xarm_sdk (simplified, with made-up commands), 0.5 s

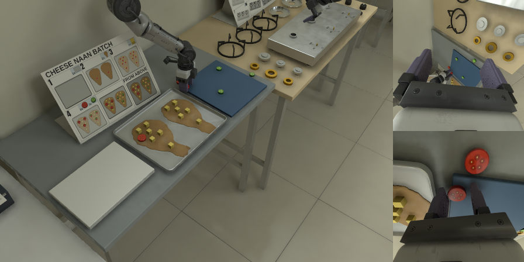R 130 -291 26, 1 0 -100, -69 73 0, 43. L 156 247 292, -64 -31 -71, 64 30 -71, 94. Base. Camera 1310 -779 1065, -63 29 -72, 41 91 1
right.set_servo_cartesian([130.4, -290.7, 26.0, -179.8, 0.3, -136.6])
right.set_gripper_position(392)
left.set_servo_cartesian([156.0, 247.4, 291.6, -135.0, 0.2, 115.5])
left.set_gripper_position(850)
base.move(0.0, 0.0, 0.0)

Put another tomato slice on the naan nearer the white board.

right.set_servo_cartesian([131.1, -291.0, 26.2, -180.0, 0.2, -136.6])
right.set_gripper_position(310)
left.set_servo_cartesian([156.2, 247.5, 291.6, -135.0, 0.2, 115.5])
